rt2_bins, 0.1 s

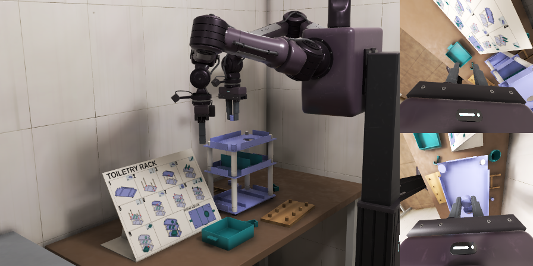R 487 -20 374, -1 1 -100, 99 -14 -1, 23. L 415 271 349, 0 -1 -100, 61 -79 0, 34. Base. Camera -526 1471 685, 61 -77 -20, -79 -62 -3

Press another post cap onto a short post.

0 140 140 125 128 128 130 255 128 128 128 128 128 128 177 128 128 128
